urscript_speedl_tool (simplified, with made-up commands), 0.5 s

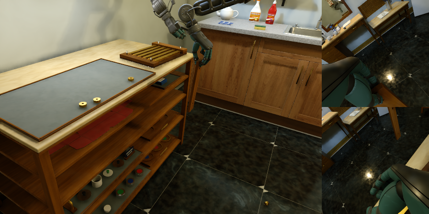R 160 319 1512, 71 58 39, 10 46 -88, 26, tips 15 27 124, 24 67 125, 6 67 125, -10 40 66. L 193 338 1004, -4 100 3, -87 -5 49, 5, tips 16 -35 124, 24 -56 125, 7 -55 125, -10 -43 56. Base. Camera 1295, 2 50 87, 100 -5 0

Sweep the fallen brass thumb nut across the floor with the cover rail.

right: speedl(in_tool([0.001, -0.001, 0.001, 0.00, 0.00, 0.00]), a=5)
right: rq_move(186)
right: set_thumb([0.000, 0.000, 0.000])
right: set_index([0.000, 0.000, 0.000])
right: set_middle([0.000, 0.000, 0.000])
right: set_ring([0.000, 0.000, 0.000])
left: speedl(in_tool([0.000, 0.005, 0.001, 0.09, 0.01, 0.00]), a=5)
left: rq_move(255)
left: set_thumb([0.000, 0.000, 0.000])
left: set_index([0.000, 0.000, 0.000])
left: set_middle([0.000, 0.000, 0.000])
left: set_ring([0.000, 0.000, 0.000])
set_base([0.000, 0.000, 0.000])
